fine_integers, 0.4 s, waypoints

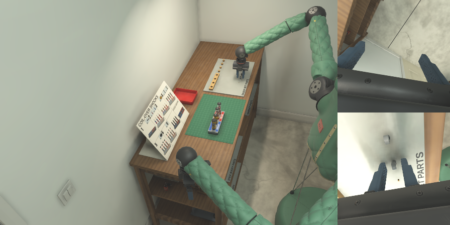R 432 -807 30, 0 0 -100, -94 35 0, 30. L 822 257 230, 0 0 -100, 0 100 0, 110. Base. Camera 755 1018 1395, 10 -73 -67, -99 -3 -12
43192,-80692,3000,17945,-25761,-29,3009,82159,25652,23033,1,-31397,-47,11000,0,0,0

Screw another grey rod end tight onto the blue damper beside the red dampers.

43120,-80695,2844,17826,-25842,-35,9,82103,25723,23065,3,-31411,-23,11000,4,1,3
